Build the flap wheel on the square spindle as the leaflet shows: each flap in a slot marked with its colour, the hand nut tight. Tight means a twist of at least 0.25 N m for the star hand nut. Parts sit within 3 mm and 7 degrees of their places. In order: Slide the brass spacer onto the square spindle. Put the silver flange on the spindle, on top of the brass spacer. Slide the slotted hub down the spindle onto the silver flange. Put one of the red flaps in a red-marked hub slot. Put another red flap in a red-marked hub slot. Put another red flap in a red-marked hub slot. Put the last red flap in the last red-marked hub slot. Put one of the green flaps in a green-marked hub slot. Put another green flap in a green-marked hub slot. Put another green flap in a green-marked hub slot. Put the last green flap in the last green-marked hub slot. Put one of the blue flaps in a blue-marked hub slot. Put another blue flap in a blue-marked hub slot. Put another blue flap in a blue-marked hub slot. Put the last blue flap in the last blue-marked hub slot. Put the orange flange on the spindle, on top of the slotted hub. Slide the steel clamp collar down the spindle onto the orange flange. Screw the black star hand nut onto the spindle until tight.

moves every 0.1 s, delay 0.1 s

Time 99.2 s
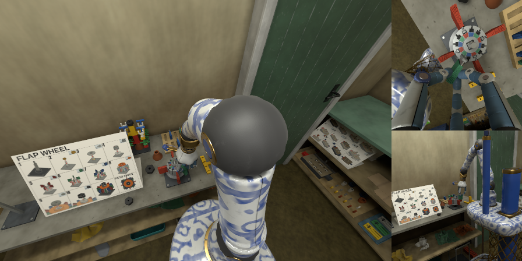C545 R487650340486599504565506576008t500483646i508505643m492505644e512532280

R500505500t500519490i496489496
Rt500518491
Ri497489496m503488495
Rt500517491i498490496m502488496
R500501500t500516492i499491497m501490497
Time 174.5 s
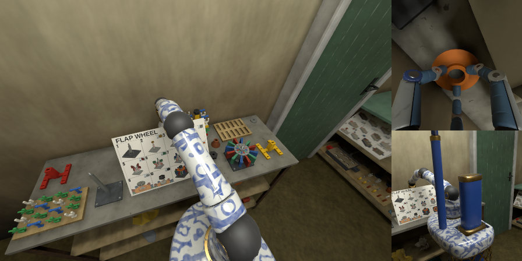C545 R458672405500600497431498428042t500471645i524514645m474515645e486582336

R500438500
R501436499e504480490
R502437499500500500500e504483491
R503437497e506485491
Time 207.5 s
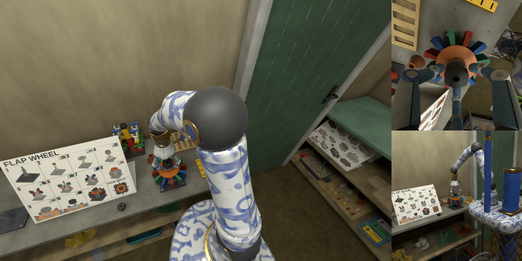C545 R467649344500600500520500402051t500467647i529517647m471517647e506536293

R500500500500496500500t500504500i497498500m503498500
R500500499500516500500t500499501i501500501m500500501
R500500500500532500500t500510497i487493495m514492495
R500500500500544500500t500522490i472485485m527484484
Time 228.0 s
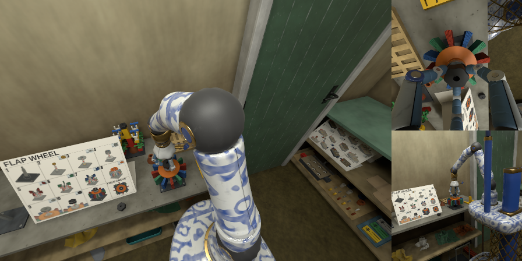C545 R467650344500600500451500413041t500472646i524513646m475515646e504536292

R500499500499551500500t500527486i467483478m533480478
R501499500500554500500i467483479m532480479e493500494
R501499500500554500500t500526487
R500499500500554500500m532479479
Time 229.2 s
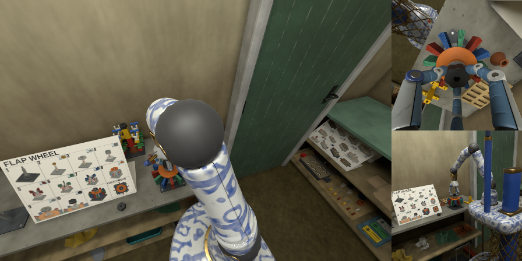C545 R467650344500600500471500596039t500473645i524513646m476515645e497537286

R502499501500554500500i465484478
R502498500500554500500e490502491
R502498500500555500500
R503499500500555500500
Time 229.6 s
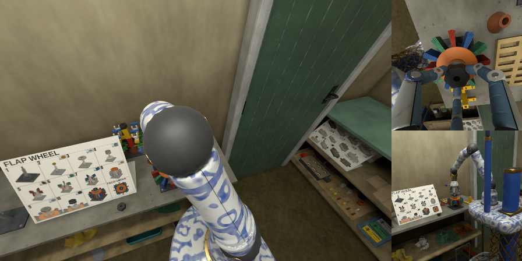C545 R467650344500600500547500588039t500473645i524513646m476515645e493538284

R503499500500555500500
R503498500499554500500e486505491
R503498500499554500500i465485478m530478479
R502499500500554500500
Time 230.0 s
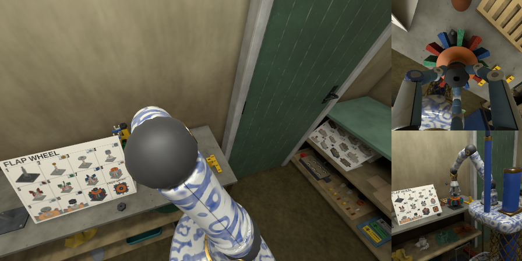C545 R467650344500600500596500528039t500473645i524512646m476514645e487540281

R502499500500554500500
R502498500500555500500
R502498500500554500500e480512487
R502499500500548500500i464487478m529477479
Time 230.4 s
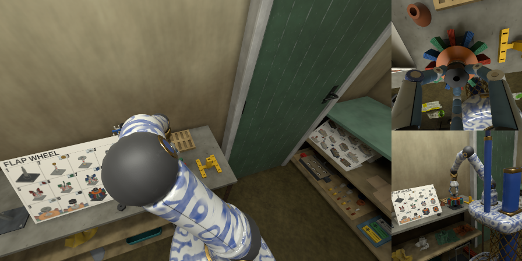C545 R467650344500600500588500452039t500473645i525511645m477515645e480544277

R502498500500540500500
R502498501499525500500i462492478m525472480
Ri461494478m524469480
Ri460496478m523468479
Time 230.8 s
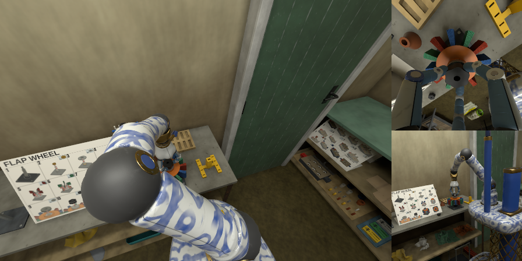C545 R467650345500600500558500418039t500473645i527507645m480519645e474548273

hold
Rt500520491i467494484m521474484
R503498500500498500500t500507498i489498497m507492497
R503498500500493500500t500499500i501500500m499500500
R503498501500492500500t500499500i501501500m499501500
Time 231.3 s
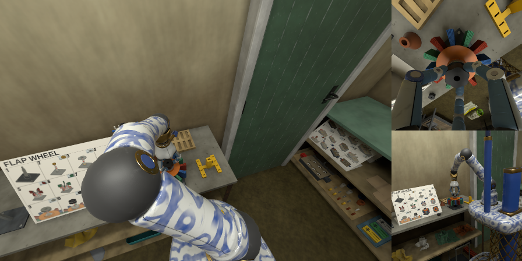C545 R467650344500600500559500420040t500472645i527507645m480519645e474548273

R502498501500493500500t500499500i501501500m499501500
R501498500500495499500t500499500i502501500
R501497500500497499500t500495499i505505500m496502499
R501492500t500491500i506508501m491501500
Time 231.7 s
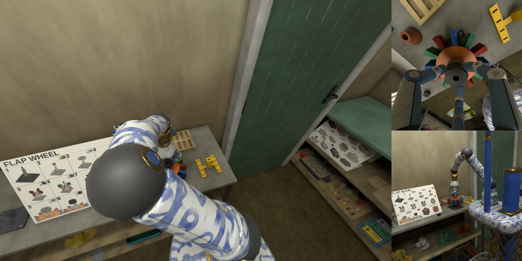C545 R468649345500600500567500426045t500469646i528508646m476521646e476547274

R500485500i504508501m490500501
R500476500t500496501i502506501m493499501
R500469499i501504500m497499501
R504462495m499499500
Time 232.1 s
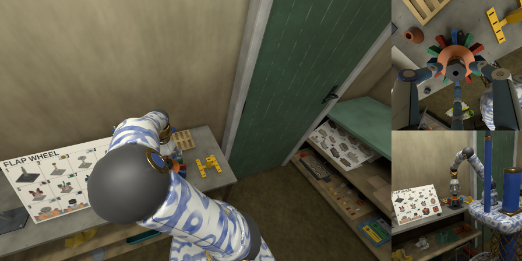C545 R468643345500600500568500427061t500461646i533517647m467521646e478545272

R509458489
R516457480i500501500e531485475
R521460474499499500500e530488470
R518469476e521494473
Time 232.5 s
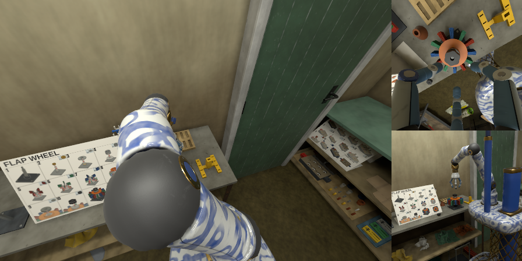C545 R471626340500600501568501427062t500461646i534519646m466520646e489539264

R513480483e510499480
R507491492e503501490
R502497497e500500498
hold
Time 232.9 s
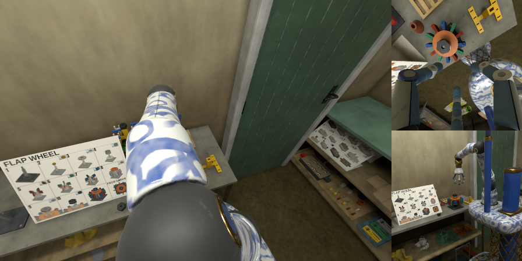C545 R477617333499600501568501427062t500461646i534519646m466520646e495537255

hold
hold
hold
R501501500
hold
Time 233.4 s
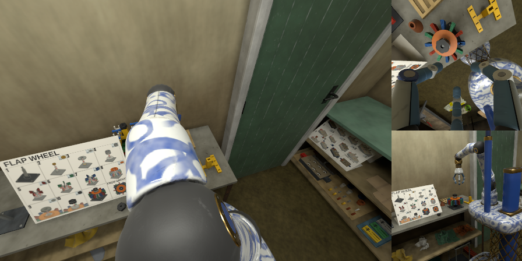C545 R477617333500600500568500427062t500461646i534519646m466520646e495537255

R500501500
hold
hold
hold
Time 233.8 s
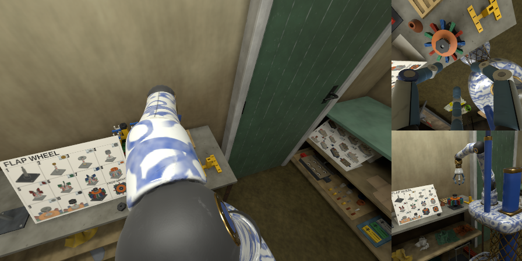C545 R477617333500600500568500427062t500461646i534519646m466520646e495537255

hold
hold
hold
hold
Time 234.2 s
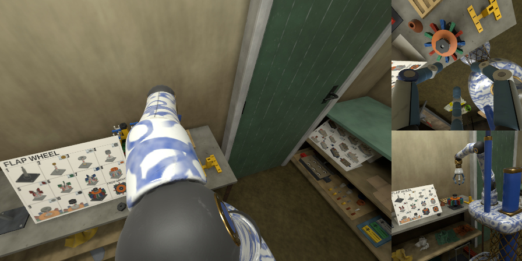C545 R477617333500600500568500427062t500461646i534519646m466520646e495537255

done
